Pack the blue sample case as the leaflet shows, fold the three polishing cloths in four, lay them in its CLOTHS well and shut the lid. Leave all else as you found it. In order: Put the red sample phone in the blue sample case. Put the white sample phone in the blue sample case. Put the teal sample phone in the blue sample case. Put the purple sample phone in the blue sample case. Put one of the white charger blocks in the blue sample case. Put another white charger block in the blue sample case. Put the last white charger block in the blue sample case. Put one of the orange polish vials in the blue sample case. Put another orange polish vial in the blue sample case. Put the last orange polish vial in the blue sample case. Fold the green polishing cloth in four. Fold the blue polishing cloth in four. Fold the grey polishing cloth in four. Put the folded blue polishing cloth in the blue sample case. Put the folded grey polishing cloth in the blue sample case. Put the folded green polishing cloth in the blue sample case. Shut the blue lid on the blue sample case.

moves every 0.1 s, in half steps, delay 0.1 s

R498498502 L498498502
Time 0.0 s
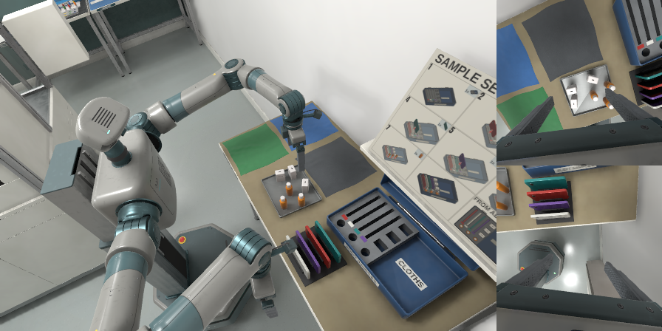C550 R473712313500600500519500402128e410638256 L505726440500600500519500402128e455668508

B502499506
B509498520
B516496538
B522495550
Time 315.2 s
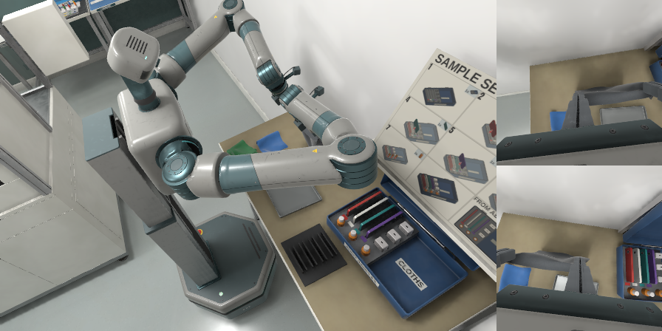C550 R531712448537592516541500409002e532636358 L514712487537591516540500408002e458629552

R457478568e502480584 L456478570498500504500
R457478568500500504500e498484584 L456478570500500504500
R458478568500500504500 L457478568500500504500
R457478568500500504500 L458480568500500504500
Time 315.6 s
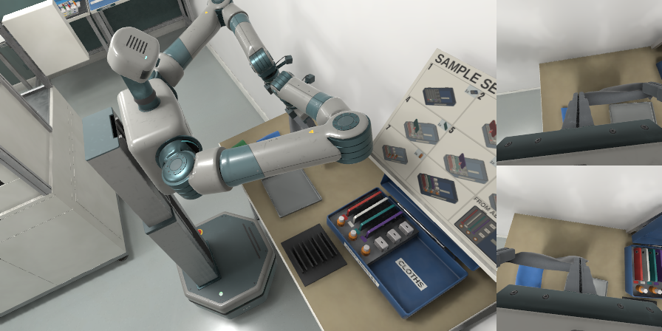C550 R524708460535592515541499409002e533632373 L507708499535592515540499408002e446627562

R458478568500500504500 L458480568500500504500
R458478568 L458478568500498504500
R458480568500500502500 L457478568500498504500
R458482568500500502500 L457482568e422502544
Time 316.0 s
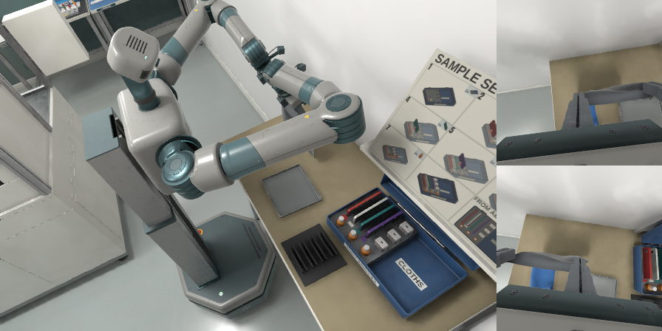C550 R517705472533593514540500408002e531629387 L500705511533593514540500408002e434626571

R457486568 L458488568498500502500e418506542
R458490570 L458492568e418508538
R458494570 L458494568500500502500
R458498570 L458498568
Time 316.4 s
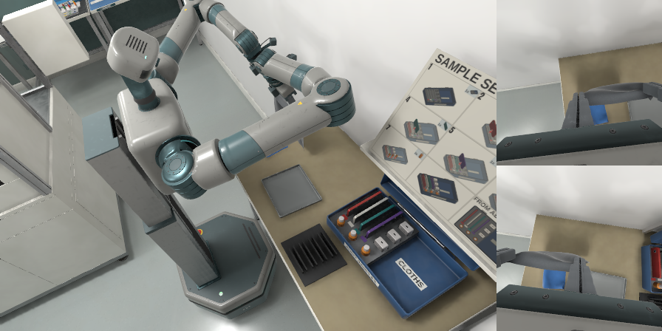C550 R509702486532594514540500408002e527628404 L492703524532594513540499409002e415627581

R458500568e472500577 L460498568
R463500562 L463498562
R467498552 L467498554
R474496541 L474498541
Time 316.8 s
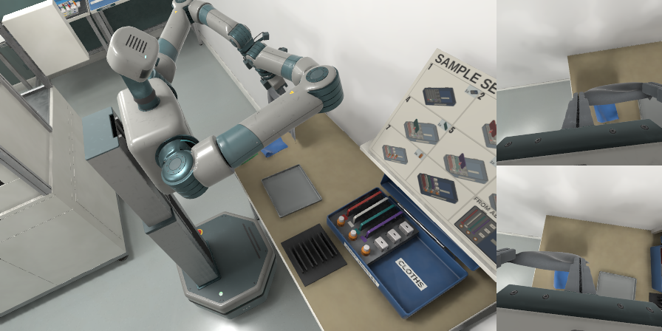C550 R503703497532594514540500408002e523627414 L486703535532594513540499409002e405630584

R481498527 L481498527
R489498513 L489498513
hold
R498498500 L498498500
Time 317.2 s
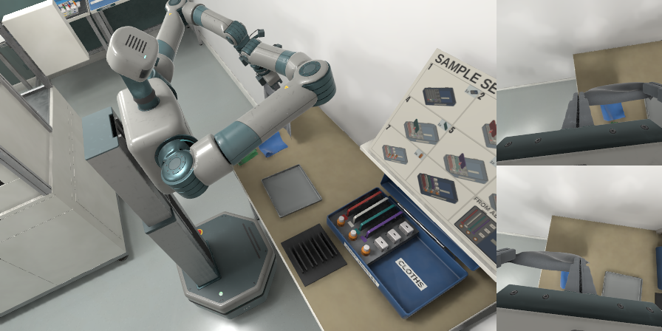C550 R500702503532594514540500408002e520628420 L483703541531594513541499409002e397632586

hold
hold
hold
hold
